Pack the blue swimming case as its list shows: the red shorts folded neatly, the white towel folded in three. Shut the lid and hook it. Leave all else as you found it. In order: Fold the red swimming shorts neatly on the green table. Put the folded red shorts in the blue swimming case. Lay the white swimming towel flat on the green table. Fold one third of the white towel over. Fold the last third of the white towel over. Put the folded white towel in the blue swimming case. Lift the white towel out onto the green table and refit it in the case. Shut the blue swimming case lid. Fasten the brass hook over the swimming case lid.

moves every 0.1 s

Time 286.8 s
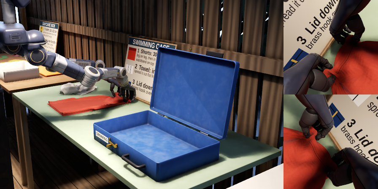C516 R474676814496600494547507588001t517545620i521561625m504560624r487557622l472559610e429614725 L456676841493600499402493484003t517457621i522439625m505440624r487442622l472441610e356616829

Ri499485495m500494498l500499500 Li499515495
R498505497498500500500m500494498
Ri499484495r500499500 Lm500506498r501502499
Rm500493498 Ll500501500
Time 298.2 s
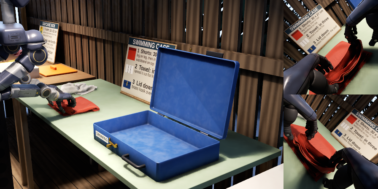C516 R389668756518594528552467579041t515519624i521575625m504575625r488575621l472576610e319620661 L368668787532594508408533479041t515481625i521425625m504426625r487425622l472423609e256622751

R496501498491500506500 L496502498498500510500
R496502498492500505500 L496502498498500509500
R495503499493500505500 L496502497498500509500
R495503499493500505500 L496503497498500509500
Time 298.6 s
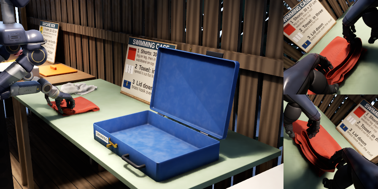C516 R387670754511598516554481582040t515519624i521575625m504575625r488575621l472576610e316623668 L366669786519598505404519478041t515481625i521425625m504426625r487425622l472423609e262623746

R495504499493500505500 L496504497498500509500
R495504499493500505500 L496505496498500508500
R496504499494500504500 L497504497498500507500
R497504498495500503500 L497504498498500506500
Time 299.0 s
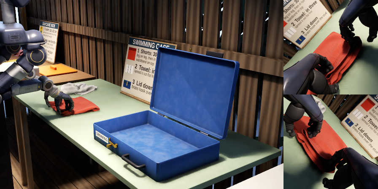C516 R385671753504600506555493583040t515519624i521575625m504575625r488575621l472576610e315626673 L364671784507600502403507478041t515481625i521425625m504426625r487425622l472423609e267626743

R497503498496499503500 L498503498499500504500
R498501499498500502500 L499501498499500503500
R499498500499500501500 L499498500
R500494499 L500494501
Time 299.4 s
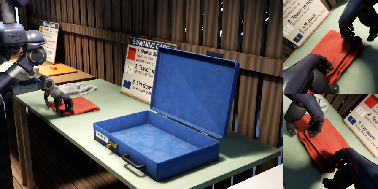C516 R384671753502600503555497584040t515519624i521575625m504575625r488575621l472576610e315627675 L363671784503600501403503478041t515481625i521425625m504425625r487425622l472423609e269627743

R501490499 L500490501
R501487500500501500500 L500487501
R501484500 L500484501
R501481499 L499482502500499500500e502505503
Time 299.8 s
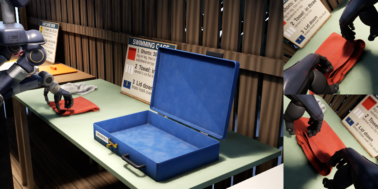C516 R385665752502600503556497583041t515519624i521575625m504575625r488575621l472576610e316628676 L363665784503600501403503477041t515481625i521425625m504425625r487425622l472423609e270628743

R502480499500501500500 L499480502
R502483500 L500482502
R501491500
L500498500
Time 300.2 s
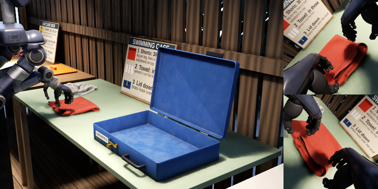C516 R385659752502600503556497582041t515519624i521575625m504575625r488575621l472576610e317630678 L363659785503600501403503477041t515481625i521425625m504425625r487425622l472423609e271630744

hold
hold
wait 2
R500501502 L501501501
hold
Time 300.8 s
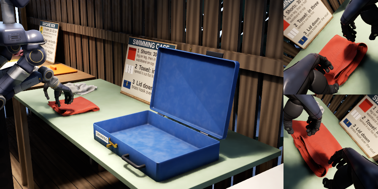C516 R385660753502600503556497583041t515519624i521575625m504575625r488575621l472576610e317631678 L363660785503600501403503477041t515481625i521425625m504425625r487425622l472423609e272630744

hold
hold
R506500504500501500500t500496500i500504500m500504500r500504500l500504500 L504500506500499500500t500504500i500496500m500496500r500496500l500496500e506511509
R512500509499502500500 L509500513500498501500e514523519
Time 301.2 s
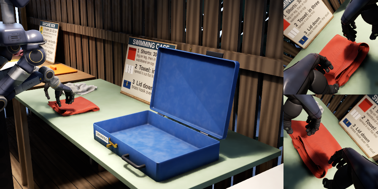C516 R387660754502600503557497582044t515518624i521576625m504577625r488577621l472579610e318632679 L364660787503600501403503476044t515482625i521423625m504424625r487423622l472421609e273632746

R516500513499503501500 L512500517500497501500i500497500e522526521
R518500515499503501500 L514500519500497501500e526524519
R520500515499503501500 L515500520499497501500
R521500515499504501500 L516500521499497502500
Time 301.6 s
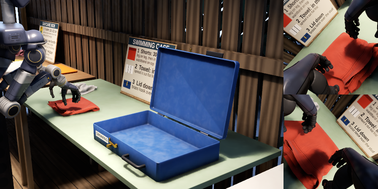C516 R395660760501600501561499579048t515515624i521578625m504579625r488579621l472580610e330644689 L371660796501600500404501471048t515485625i521422625m504422625r487421622l472419609e284643755

R522500516499504501500 L517500522500497502500
R523500518499504501500 L518499523500496502500
R523499518499504502500 L518499524499496502500
R523499518498505502500 L519500525499496502500
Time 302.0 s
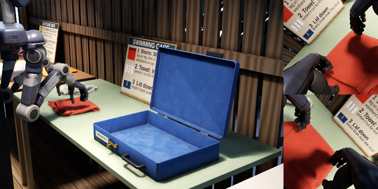C516 R405660768498600498566502575048t515515624i521578625m504579625r488579621l472580610e352653696 L378660806498600499406497466048t515485625i521422625m504422625r487421622l472419609e296652773

R524500517498505501500 L520500524499496502500
R524500517499505501500 L520499523499496502500
R523500518499505502500 L521500524500496502500
R523502519498506502500 L523502524500496502500
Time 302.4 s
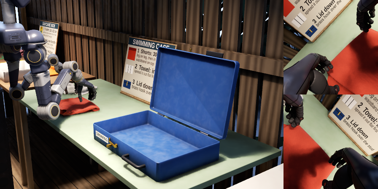C516 R416660776496600495572506569048t515515624i521578625m504579625r488579621l472580610e377653700 L388660817494600498409493460048t515485625i521422625m504422625r487421622l472419609e305654796

R524505519498506502500 L525505524499496502500
R523508518499506502500 L524508523499497502500
R518511514499505501500 L518511518499497501500
R511513509499503501500 L512513512499498500500
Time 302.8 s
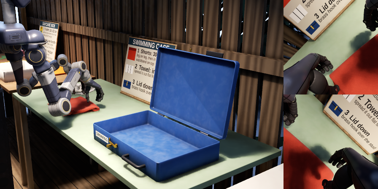C516 R425664783492599493577510563048t515515624i521578625m504579625r488579621l472580610e391650705 L397664826491599496411490456048t515485625i521422625m504422625r487421622l472419609e312651809

R505514504 L506514505500499500500
R501516500 L501516501
R499518499 L499518499
R499517499 L499517499
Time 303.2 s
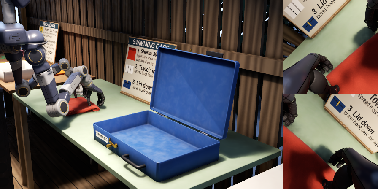C516 R426671784492599493577511562048t515515624i521578625m504579625r488579621l472580610e388651704 L398671828490599495411489455048t515485625i521422625m504422625r487421622l472419609e311651807

R499511499 L499511499
hold
hold
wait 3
R499499499 L498499499
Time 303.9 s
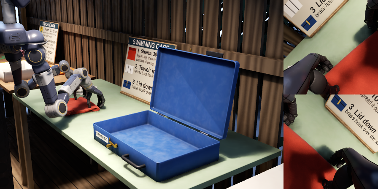C516 R426674784492599493577511562048t515515624i521578625m504579625r488579621l472580610e386651703 L398674827491599496411490455048t515485625i521422625m504422625r487421622l472419609e310652805

R499499498
hold
hold
hold
R500501500 L500500499
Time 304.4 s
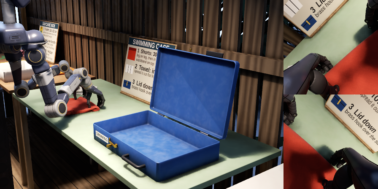C516 R426674784492599493577511562048t515515624i521578625m504579625r488579621l472580610e386652703 L398674827491599496411490455048t515485625i521422625m504422625r487421622l472419609e309652805

R500502500 L500502499
R499503499 L500503498
R499504499 L500504498e498500502
R499504499 L501504498
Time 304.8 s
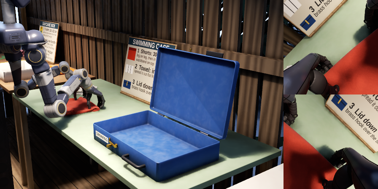C516 R426675784492599493577511562048t515515624i521578625m504579625r488579621l472580610e386652703 L398676827491599496411490455048t515485625i521422625m504422625r487421622l472419609e309652805

R499504500 L500503498
Rt499500500 L500502498
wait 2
Ri500500501
hold
Rt500501501i500501501
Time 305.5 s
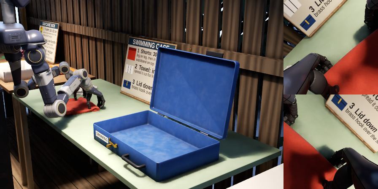C516 R426676784492599493578511562048t515515624i521577626m504579625r488579621l472580610e386652703 L399676827491600496411490455048t514485624i521422625m504422625r487421622l472419609e309652805

Rt500502500i500499500r500496500l500496500 Lt501497500i500501500m500501500r500505500l500506500
R499503498t501510499i500495499m500498500r500494500l500494500 L499501498t501488499i500505500m500503500r500506500
R498503498t502520496i500490498m500495499 L498502498t502479496i500510499m500505499
R498503498t503530493i500485497m500492499 L497502498t503470492i500515497m500508498r500503500l501503500
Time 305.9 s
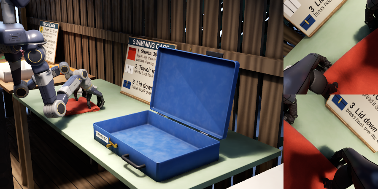C516 R426676784492599493577511562036t515522623i521571624m504576624r488573621l472575610e385652703 L398676826491599496411490455032t515473623i521428625m504425625r487427622l472425609e309652805

R498502498t502528493i500487498m500492499r500497500l500498500 Lt503474492i500515497m500509498r500504500l501504500
Rt502522494i500489498m500492499r500495500l500496500 L499501499t502483495i500511498m500508499r500505500l500506500
R499502499t501514496i500489498m500493499r500493500l500494500 L498500499t501491497i500509498m500507499r500506500l500506500
R498502498t501509497m500494499r500493500l500493500 L497500498t500495500i499508499r500506500l500506500
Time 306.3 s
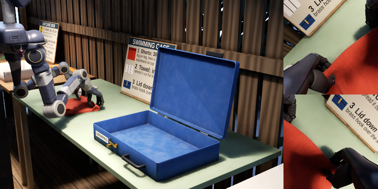C516 R426676784492599493577511562012t517540620i521566624m504568624r488569621l472571610e384652702 L398676826491599496411490455008t517458619i521436624m504433624r487432622l472430609e308652804

R497502497t501511496i499487497m500493499r500494500l500494500 Lt500493498i499509498m500505499r500505500l500505500
Rr500495500l501496500 L497500498500500501500t500494499r500504500l500504500
R497503498500500501500t501512496i499487497m500494499r500496500l501497500 Lt501489496i500511497m501506499r500504500l500503500
R497503498t501513495i500486496m500494498r500496500l500497500 L498501499l500502500
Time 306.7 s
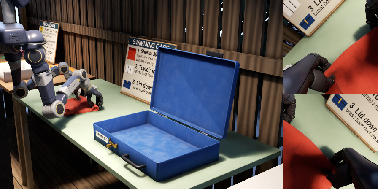C516 R425676783492599494577511562009t517541620i521565625m504566625r488565622l473564610e384652702 L397676826490599496411489456006t517457620i521437624m504436624r487438622l472436609e308652804

R497502498t501514495i500485496m500493498r500496499 L497501499t501487495i500513497m501506499l500502500
R496503498r500495499l500498500 Lt501487494i499513496m500506498r500502500l500502500
R496503498t500514494m500493498 L497502499t501486494i499514496m500507498l500502500
R497503498499500501500t500514495i499484495m500493498r500496500l500498500 L497502499i499514495r500503500l500502500
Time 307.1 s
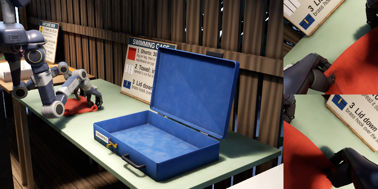C516 R424676783491599494577511562006t518543620i522564625m504564625r487562622l472562610e383652702 L397676826490599496411489456005t517457620i521437625m504437624r487440622l472438609e308653803

R497503497 L497501499m500507498
R497503497m501493498r500496499 L497502499499500501500t501485494i500515496m500507498l500502500
Rt500515494i498483495l500498500 L497502499
R496504498i498483494m501492497 L497501499i499516495r500501499
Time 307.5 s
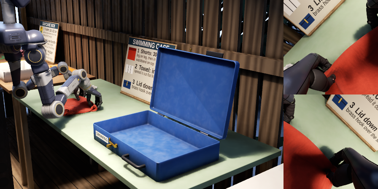C516 R424676782491599493577511562006t518543621i521564626m504563625r487561622l472560610e383652702 L396676825490599495411489456004t518457621i522437626m504438625r487442622l472441609e308653803

R496504497r501496499 L497502498t500484492m501508497r500502499l500501500
Rt500516493i499482494m500492497 L497502498i499516494
R497504497 L497502499
Lm500508497
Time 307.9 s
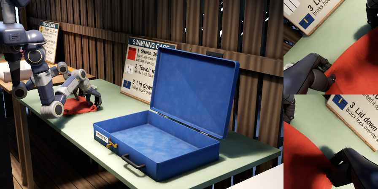C516 R423676782491599493577511563005t518543621i521564626m504563625r488560622l472559610e382653702 L395676825490599495411488456004t518457621i521437625m505438625r487443621l472441609e307653802

Rr500496499l500499500 Lr500501500
Rm500492497
Lt500483493
R497501498 L497499499
R495495496m501492497 L495493497l500501500
R493488495i500482494m501492497 L493486496i499517494r500501500
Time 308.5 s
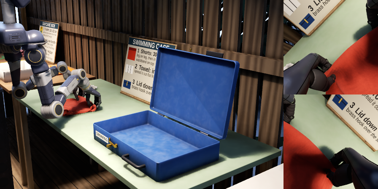C516 R423675782491599493577512562004t517543621i521563626m503562625r487559622l472558610e382653702 L395675825490599494411488456004t518457621i522437625m504439625r487443622l472441609e307653802

R492482494t501517493r500497499l500499500e508498500 L491481495m500508497r500502500
R491477493i499483494e510497501 L490477494
R490475492m500493497 L489475492t500482491l501501500
R488474492t500518492i498482494r500497500l501499500 L488473492m501508497
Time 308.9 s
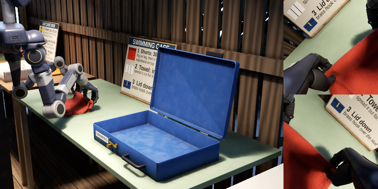C516 R419665779491599493577512562003t518543621i521562626m504560625r487557622l472557610e384652702 L391665822490599495411488456003t518457622i522438625m503439625r487445622l472442609e308653803

R488473491 L487473492
R487472491500500499500t501519491m501493497 L486472491501500499500
R487472491i500482493r501497499l500499500 L486472490
R487473490501500499500m501493497 L485473490501500499500i498517494
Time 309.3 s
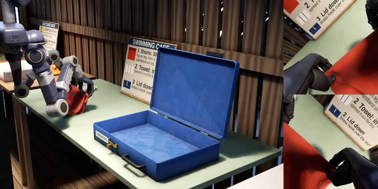C516 R413653775492599493577511562003t517542622i520561626m504559625r487556622l473556610e389651704 L385653818491599496411490455003t518457621i522438625m504440625r487445622l473443609e310652806

R487474490501500498500 L485474491501500498500
R487477491501500498500i499482493 L487477491
R490483493 L490483493500500499500
R493484499502500499500e523490502 L492488495
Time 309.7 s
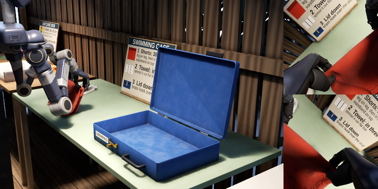C516 R408644772494600495578508562003t518542622i521561626m504559625r487555622l472556610e393649707 L380643814493600497411493455003t518457621i521438626m504440625r487445622l473443609e312651809

R493483503504499499500e556473491 L493490496500500499500e503497508
R494491494500500500500m500493497e571458480 L494490495501500499500e504497510
R494495488e557458483 L494488494501500499500e504494517
R493492491499501500500e539464492 L494486493e499483541
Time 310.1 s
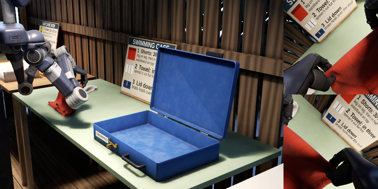C516 R406639770495600497578506563003t518542622i521561626m504559625r488555622l472556610e417635702 L377639812495600498411495455003t518457621i521438626m504440625r487445622l473443609e314649814

R494493495e522477498 L493492497e493481542
R497497499e508492499 Le494491520
hold
R500499499
